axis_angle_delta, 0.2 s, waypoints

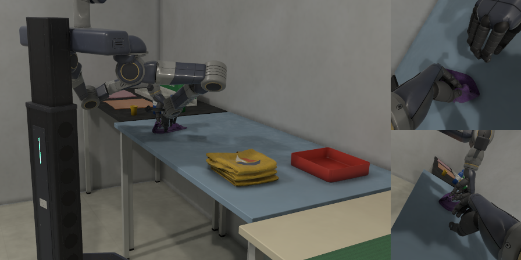R 448 -37 55, 28 32 -91, 60 67 42, 20, tips 15 30 125, 21 64 125, 4 65 125, -13 65 122, -28 67 109. L 526 65 49, -14 16 -98, -65 73 22, 1, tips 15 -36 126, 21 -51 126, 3 -52 126, -13 -47 121, -28 -49 110. Base. Camera -1016 -1417 564, 75 61 -25, 64 -77 2

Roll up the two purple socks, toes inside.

right position: 0.0 0.0 0.0; gripper: 2.0; thumb: 0.0 0.0 0.0; index: 0.0 0.0 0.0; middle: 0.0 0.0 0.0; ring: 0.0 0.0 -0.1; little: 0.0 0.0 0.0
left position: -0.6 0.7 1.0; rotation: -0.79 -0.60 -0.13 4.0; gripper: 0.0; thumb: 0.1 -1.7 -0.6; index: -0.1 1.0 -0.3; middle: 0.1 0.4 -0.2; ring: 0.0 0.0 0.0; little: 0.0 -0.1 0.0
base: 0.0 0.0 0.0
